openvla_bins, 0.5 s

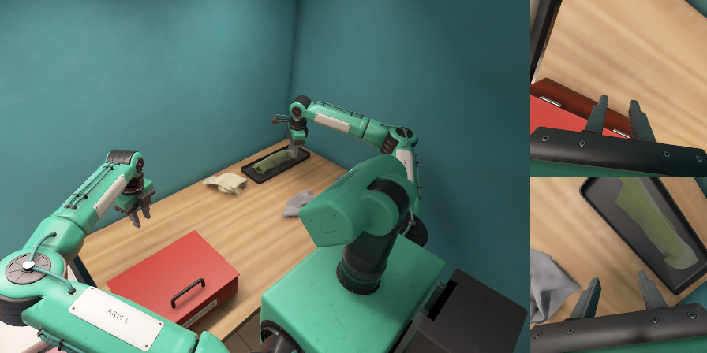R 116 -107 1301, -8 74 67, -15 -67 72, 53. L -375 130 942, -3 79 62, 44 -54 72, 31. Base. Camera 841, 3 -79 -61

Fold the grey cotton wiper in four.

146 150 97 117 186 172 103 128 128 128 128 128 128 72 128 128 128
